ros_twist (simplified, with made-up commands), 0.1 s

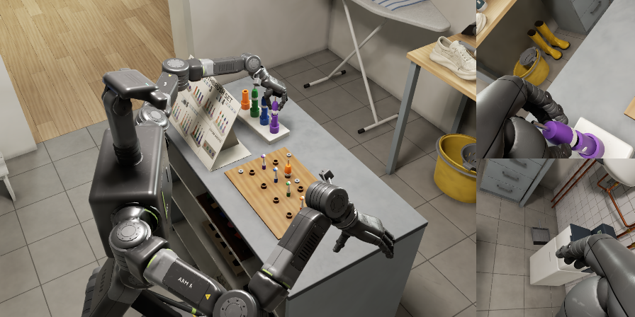R 560 -234 389, 0 0 -100, 100 0 0, 96, tips 15 -12 123, 21 106 124, 4 106 125, -13 107 122, -28 104 102. L 444 653 153, -2 -6 -100, -100 -3 2, 17, tips 14 -27 124, 24 -60 126, 5 -59 125, -10 -43 56, -22 -42 51. Base. Camera 255 -985 1398, 1 73 -68, 100 -4 -3

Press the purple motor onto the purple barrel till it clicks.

right_twist: {linear: {x: 0.000, y: 0.000, z: 0.000}, angular: {x: 0.00, y: 0.00, z: 0.00}}
right_gripper: {position: 0.096}
right_thumb: {thumb_x: 0.000, thumb_y: 0.000, thumb_z: 0.000}
right_index: {index_x: 0.000, index_y: 0.000, index_z: 0.000}
right_middle: {middle_x: 0.000, middle_y: 0.000, middle_z: 0.000}
right_ring: {ring_x: 0.000, ring_y: 0.000, ring_z: 0.000}
right_little: {little_x: 0.000, little_y: 0.000, little_z: 0.000}
left_twist: {linear: {x: -0.003, y: 0.002, z: -0.039}, angular: {x: 0.00, y: 0.00, z: 0.00}}
left_gripper: {position: 0.003}
left_thumb: {thumb_x: 0.000, thumb_y: 0.000, thumb_z: 0.000}
left_index: {index_x: 0.000, index_y: 0.000, index_z: 0.000}
left_middle: {middle_x: 0.000, middle_y: 0.000, middle_z: 0.000}
left_ring: {ring_x: 0.000, ring_y: 0.000, ring_z: 0.000}
left_little: {little_x: 0.000, little_y: 0.000, little_z: 0.000}
cmd_vel: {linear: {x: 0.000, y: 0.000}, angular: {z: 0.00}}
